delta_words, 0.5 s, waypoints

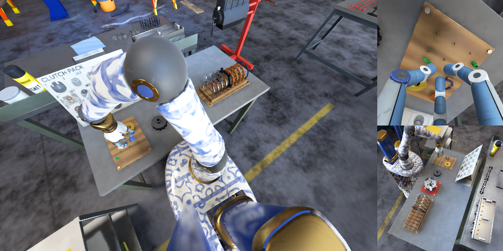R -310 584 228, -3 100 1, -82 -1 -57, 15, tips 0 -15 147, 13 8 147, -13 8 147. Base. Camera 689, 0 88 47, 100 0 0

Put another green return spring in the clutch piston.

R left 69 down 39 near 68 tipnear 1 tipright 1 close 1t500501500i501500499m500500500 B500500500
